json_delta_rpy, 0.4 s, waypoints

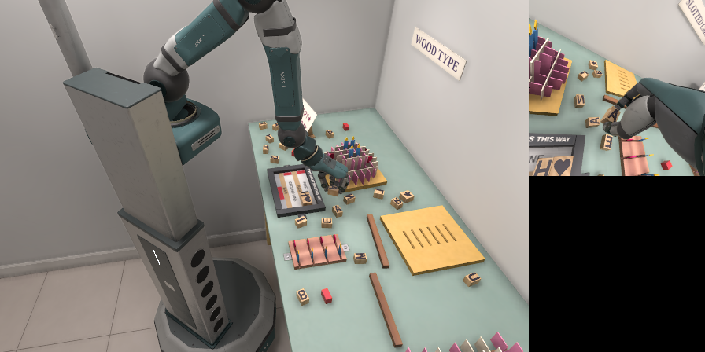R 238 -420 115, 9 -2 -100, 25 -97 4, 15, tips 16 26 124, 15 67 125, 7 45 62. Base. Camera -466 -694 824, 60 45 -66, 56 -82 -5

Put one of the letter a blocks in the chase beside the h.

{"arm": {"position": {"x": 0.5, "y": -0.2, "z": -0.1}, "rotation": {"roll": 0.0, "pitch": 0.1, "yaw": 0.0}, "grip": 0.01, "thumb": {"thumb_x": 1.8, "thumb_y": 19.0, "thumb_z": -5.1}, "index": {"index_x": 3.2, "index_y": -17.7, "index_z": -5.6}, "middle": {"middle_x": 0.0, "middle_y": 0.0, "middle_z": -0.1}}, "base": {"forward": -64.8, "left": -7.4, "turn_left": 13.6}}
